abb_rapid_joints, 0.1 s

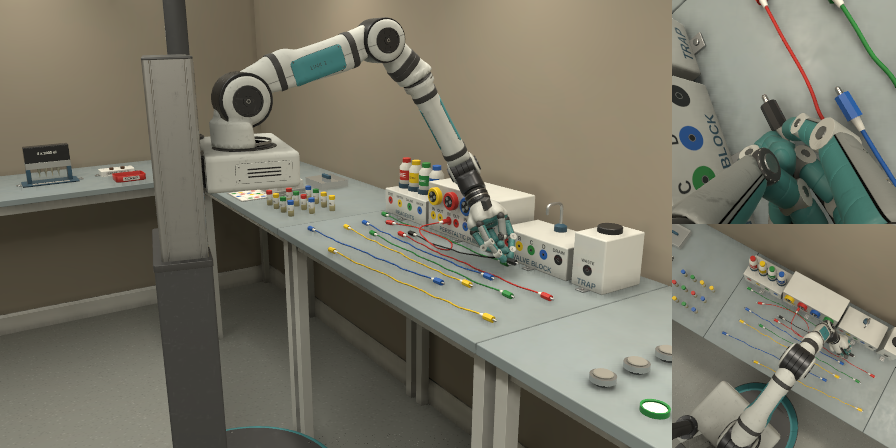R joints -6 64 85 -64 44 -47, 676 -92 47, 16 -61 -78, -22 74 -63, 20, tips 0 31 93, 10 -2 148, -4 -9 129, 7 -12 111, -8 -3 147. Torso joints 767. Base. Camera -124 -1477 578, 25 93 -27, 96 -27 -3
MoveAbsJ [-6.0,64.5,84.8,-63.5,44.0,-47.5], vmax, fine, tool0;
g_MoveTo 20.2;
Set_thumb [0.0,30.7,93.2];
Set_index [10.0,-2.4,147.7];
Set_middle [-3.6,-9.0,128.9];
Set_ring [6.7,-12.2,111.1];
Set_little [-8.4,-2.6,147.2];
Set_torso [767.0];
Set_base [0.0,0.0,0.0];

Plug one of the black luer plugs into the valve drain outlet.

MoveAbsJ [-3.4,60.2,90.3,-66.9,36.5,-55.1], vmax, fine, tool0;
g_MoveTo 24.1;
Set_thumb [0.0,27.9,100.5];
Set_index [5.9,-2.4,145.8];
Set_middle [-8.6,-12.2,122.7];
Set_ring [10.2,-14.5,104.1];
Set_little [-2.7,-0.9,144.2];
Set_base [0.1,0.0,0.0];
